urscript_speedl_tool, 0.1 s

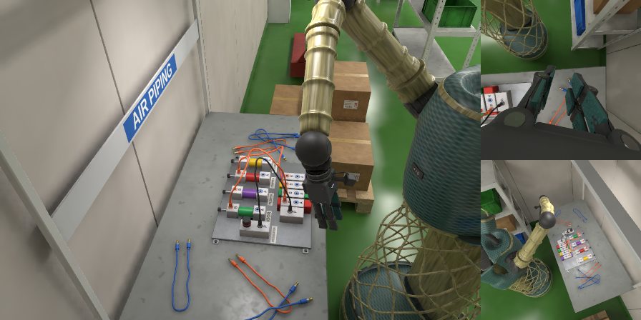R 216 765 651, 26 95 -15, -48 0 -88, 30. Base. Camera 1078, -3 64 77, 100 4 0

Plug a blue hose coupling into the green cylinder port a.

speedl(in_tool([0.000, 0.000, 0.000, 0.00, 0.00, 0.00]), a=5)
rq_move(188)
set_base([0.000, 0.000, 0.27])
